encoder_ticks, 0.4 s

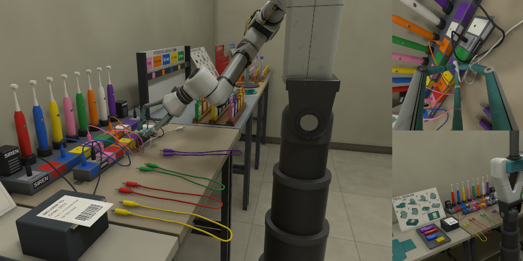R joints 50 69 -106 121 -19 -55 -73, 528 -284 53, 77 -1 -64, -64 0 -77, 9, tips 0 -13 198, 9 5 198, -8 4 199. Torso joints 436. Base. Camera 45 644 391, 28 -91 -31, -96 -29 -1
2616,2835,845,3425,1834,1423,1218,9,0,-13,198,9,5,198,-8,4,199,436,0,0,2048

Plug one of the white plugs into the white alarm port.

2798,2876,881,3561,2290,1354,949,0,0,-6,196,0,0,195,0,-1,196,436,0,0,2048
